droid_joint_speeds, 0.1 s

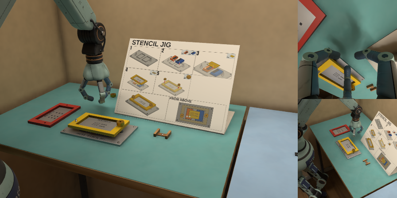R joints -39 27 108 -9 39 72, 355 299 59, 1 0 -100, 89 -45 1, 38, tips 0 -27 133, 23 14 133, -23 14 133. Torso joints 269. Base. Camera 187 -675 457, 33 87 -38, 93 -36 -2

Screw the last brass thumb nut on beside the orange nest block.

[-0.29, 0.40, -0.75, 0.01, 0.37, -1.27, 0.73, 0.000, 0.000, 0.000, 0.000, 0.000, 0.000, 0.000, 0.000, 0.000, 0.000, 0.000, 0.000, 0.00]
